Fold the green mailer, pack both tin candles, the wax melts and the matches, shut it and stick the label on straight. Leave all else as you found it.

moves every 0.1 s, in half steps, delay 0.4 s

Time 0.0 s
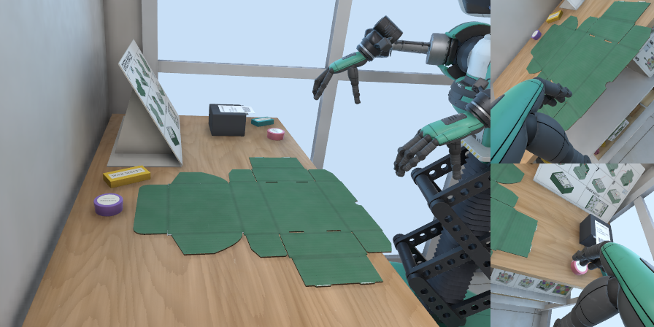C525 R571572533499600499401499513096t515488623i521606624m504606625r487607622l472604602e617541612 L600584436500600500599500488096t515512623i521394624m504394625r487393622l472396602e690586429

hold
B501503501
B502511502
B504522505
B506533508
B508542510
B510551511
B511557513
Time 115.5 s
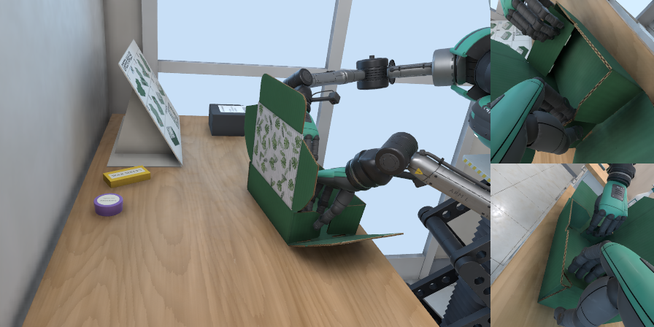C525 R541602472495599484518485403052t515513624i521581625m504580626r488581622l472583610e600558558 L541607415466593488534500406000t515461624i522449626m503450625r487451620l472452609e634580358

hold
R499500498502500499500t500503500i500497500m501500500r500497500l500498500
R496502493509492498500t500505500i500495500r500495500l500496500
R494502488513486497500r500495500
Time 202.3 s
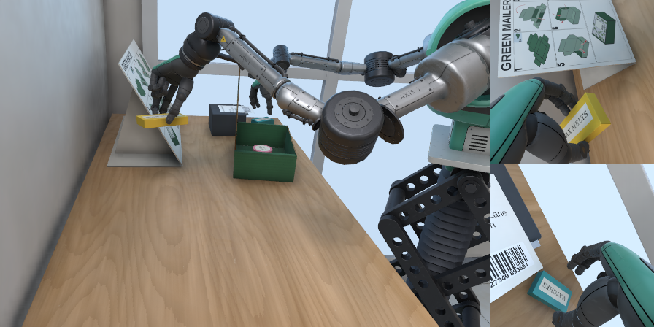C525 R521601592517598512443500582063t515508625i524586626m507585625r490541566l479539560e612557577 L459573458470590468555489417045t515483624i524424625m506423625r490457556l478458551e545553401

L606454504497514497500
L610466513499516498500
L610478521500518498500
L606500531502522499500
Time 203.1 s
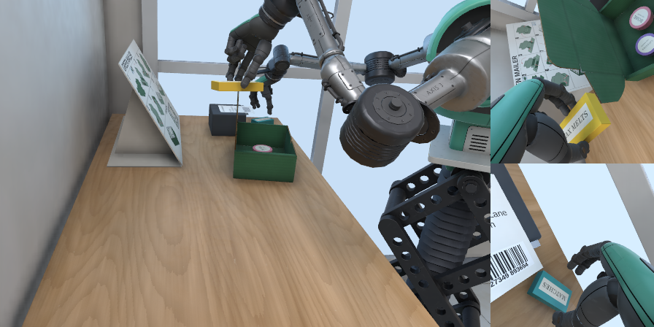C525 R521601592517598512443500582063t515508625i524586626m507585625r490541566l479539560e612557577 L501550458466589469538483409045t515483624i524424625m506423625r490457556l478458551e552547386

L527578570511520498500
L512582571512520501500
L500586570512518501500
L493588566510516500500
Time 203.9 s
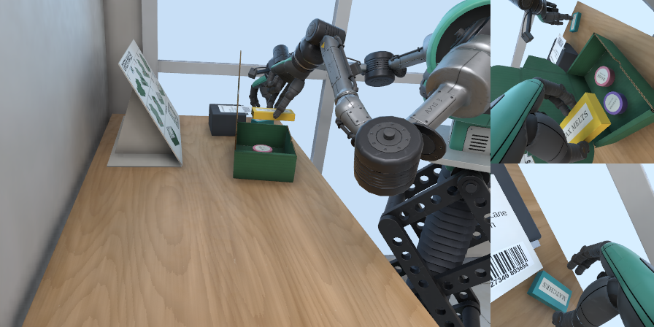C525 R521601592517598512443500582063t515508625i524586626m507585625r490541566l479539560e612557577 L521574484459591492509495401045t515483624i524424625m506423625r490457556l478458551e557560389

L497566503
L500552502
L500540500
L500526500
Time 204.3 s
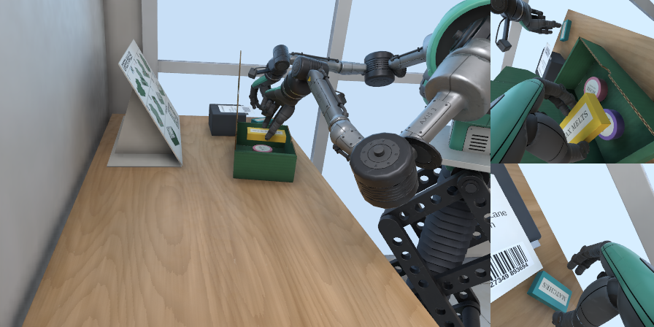C525 R521601592517598512443500582063t515508625i524586626m507585625r490541566l479539560e612557577 L519592495458591499500499400045t515483624i524424625m506423625r490457556l478458551e560568393

L500512500
hold
hold
Lt502490499i499505500m500505500
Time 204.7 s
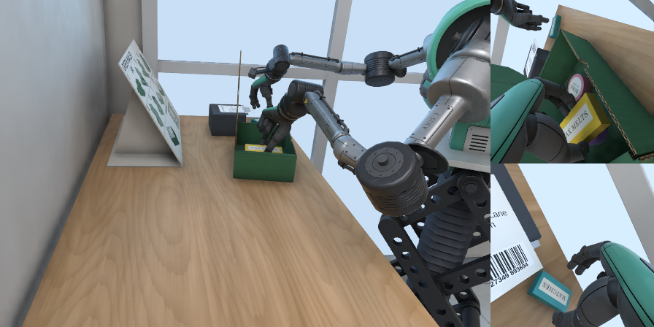C525 R521601592517598512443500582063t515508625i524586626m507585625r490541566l479539560e612557577 L519603495458591500500500400045t515483624i524424625m506423625r490457556l478458551e564570393

Lt501497500i500502500m500502500
Lt500501500i500499500m500499500
L500500500t499501500
Lt499501500i500498500m500498500
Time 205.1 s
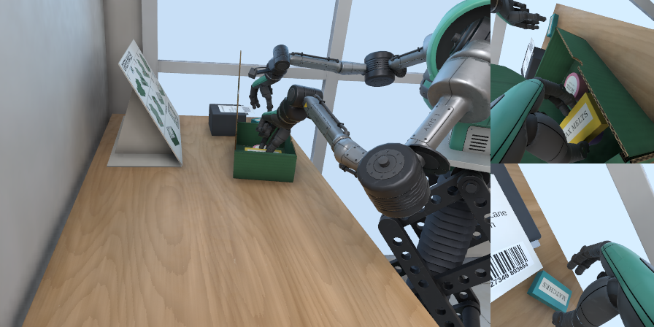C525 R521601592517598512443500582063t515508625i524586626m507585625r490541566l479539560e612557577 L519605495458591500500500400045t515483624i524424625m506423625r490457556l478458551e564571393

Lt499502500i500498500m500497500
Lt500505500i500494500m500494500r500501501l500501501
Li500495500r500503503
Lr500502506l501502505
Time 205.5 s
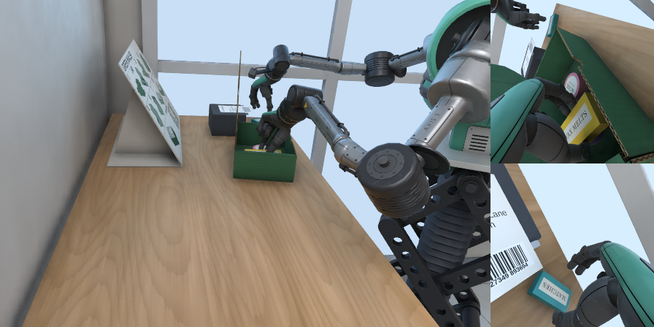C525 R521601592517598512443500582063t515508625i524586626m507585625r490541566l479539560e612557577 L519605495458591500500500400048t516485625i524422626m507422625r490457556l478458551e564571393

Lt500501500l501501504
L500494500
L500474500r500500502l500500502
L500450502r500500502
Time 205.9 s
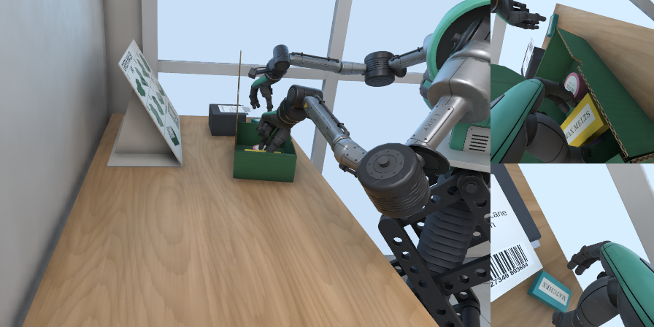C525 R521601592517598512443500582063t515508625i524586626m507585625r490541566l479539560e612557577 L519605495458591500500500400058t515490625i524417626m507417625r490460558l478459552e564571393

L499426496502498499500r500500502l500500502
L499412485503496495500r500500502l500500502
L496406462507492489500r500500502
L495408443510490484500r500500502l500500502
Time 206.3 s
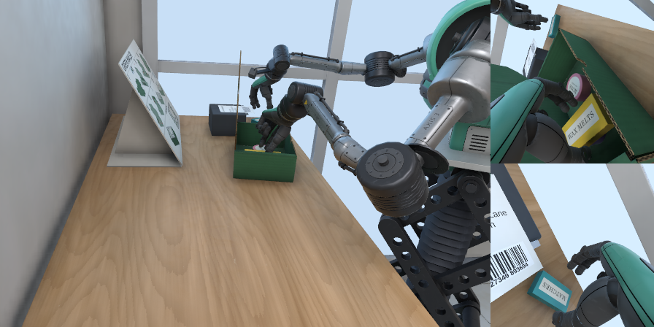C525 R521601592517598512443500582063t515508625i524586626m507585625r490541566l479539560e612557577 L519603495458591500500500400059t515490625i524416626m507416625r490460562l479460556e564570393

L494412429513488480500
L493414424513488478500l501500501e514448442
L493414424511488478500
L492414426511486480500
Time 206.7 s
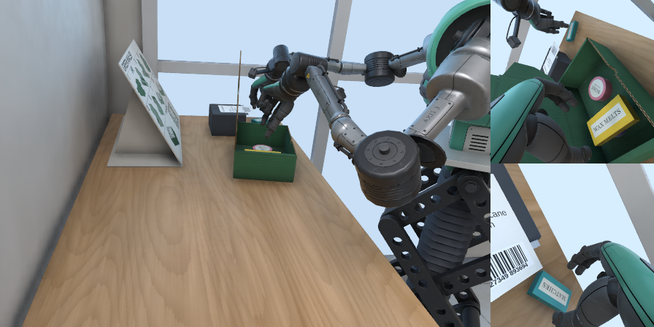C525 R521601593517598512443500582063t515508625i524586626m507585625r490541566l479539560e612557577 L519584491462593502504504400059t515490625i524416626m507416625r490460565l478461558e560565391

L490412426511486480500
L490414428512484476500e519468472
L485418431512484474500e511486486
L485426441512484474500
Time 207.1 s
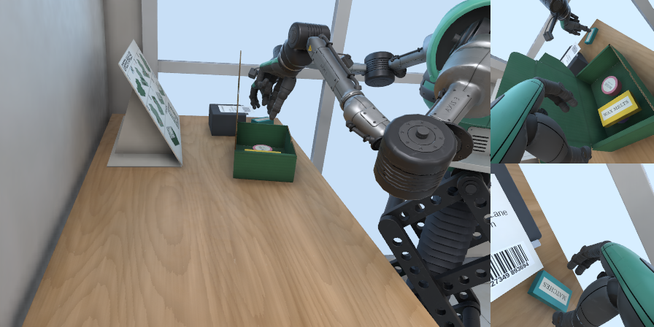C525 R521601592517598512443500582063t515508625i524586626m507585625r490541566l479539560e612558577 L518569478474596507512511401059t515490625i524416626m507416625r490460566l479461559e562555379

L488454462506488481500
hold
hold
L500500500500500500500
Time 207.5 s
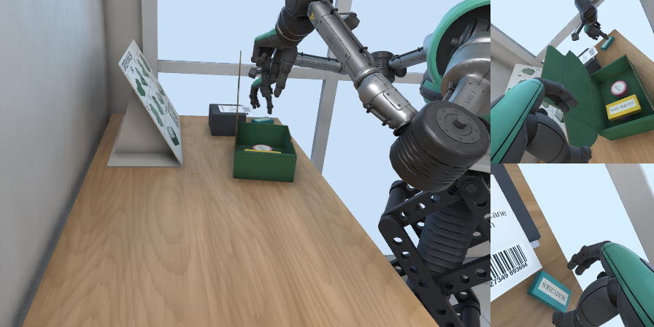C525 R521601592517598512443500582063t515508625i524586626m507585625r490541566l479539560e612557577 L516549463489598515526517405059t515490625i524416626m507416625r490460566l479460559e566548372

L500500500
R502502500t500499500i500501500m500501500
R505524505500498500500
R508548510
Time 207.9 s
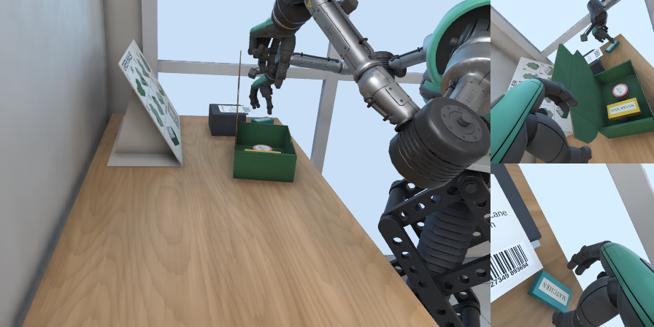C525 R521601592517598512443500582063t515508625i524586626m507585625r490541566l479539560e612557577 L515545460495598517531517406059t515490625i524416626m507416625r490460566l479460559e566547372

R508556510500498500500m500501500
R504548507
R501528502
hold
hold
